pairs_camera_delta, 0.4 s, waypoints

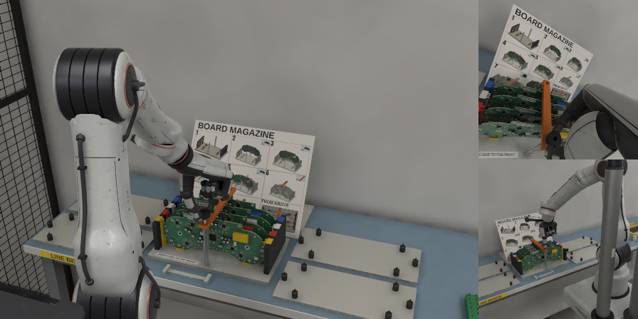R -88 126 1383, 2 89 45, 72 -32 61, 12, tips 22 42 176, 22 88 178, 10 64 89, -14 60 80, -31 60 72. Base. Camera 920, -1 -89 -45

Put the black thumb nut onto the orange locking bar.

position x=+1 y=+9 z=+5 rotation rx=+0.1 ry=+0.0 rz=+0.0 grip=-12 thumb thumb_x=+1 thumb_y=+12 thumb_z=-3 index index_x=+2 index_y=-12 index_z=-3 middle middle_x=+0 middle_y=+0 middle_z=+0 ring ring_x=-1 ring_y=+0 ring_z=+0 little little_x=+1 little_y=+0 little_z=+0 | base forward=+0 left=+0 turn_left=+0.0
